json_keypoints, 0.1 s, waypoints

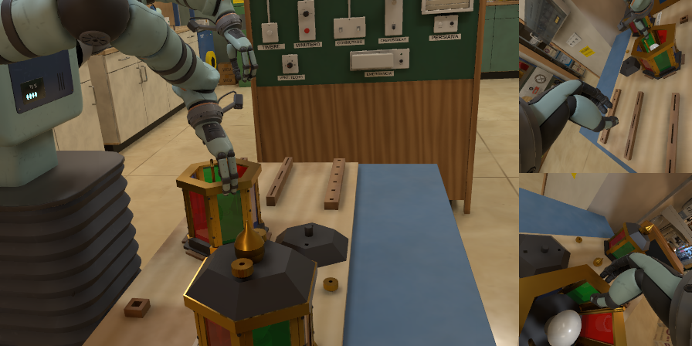R 457 -53 157, 2 4 -100, 49 -87 -2, 32, tips 13 17 105, 18 62 106, 3 61 105. L 406 313 289, 0 -1 -100, -79 62 0, 16, tips 13 -25 104, 18 -54 105, 3 -54 105. Base. Camera 720 -859 491, -23 91 -35, 97 21 -8
{"right": {"points": [454.8, -57.3, 277.0, 444.4, -30.5, 157.7, 470.0, -75.7, 156.6], "thumb": [12.7, 16.9, 104.5], "index": [17.6, 61.5, 105.8], "middle": [3.2, 61.5, 105.3]}, "left": {"points": [406.2, 314.0, 408.5, 391.5, 324.4, 288.5, 420.0, 302.1, 288.5], "thumb": [12.5, -24.9, 104.5], "index": [18.0, -53.8, 105.2], "middle": [3.0, -53.6, 105.3]}, "base": [0.0, 0.0, 0.000]}

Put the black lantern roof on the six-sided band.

{"right": {"points": [454.8, -57.4, 297.0, 444.1, -30.1, 177.7, 470.3, -76.1, 176.6], "thumb": [12.8, 16.9, 104.5], "middle": [4.1, 61.0, 105.3]}, "left": {"points": [406.2, 313.2, 408.8, 391.2, 324.2, 288.8, 420.4, 301.3, 288.8], "thumb": [12.3, -24.9, 104.5], "index": [18.0, -53.6, 105.1]}, "base": [0.2, 0.2, 0.000]}
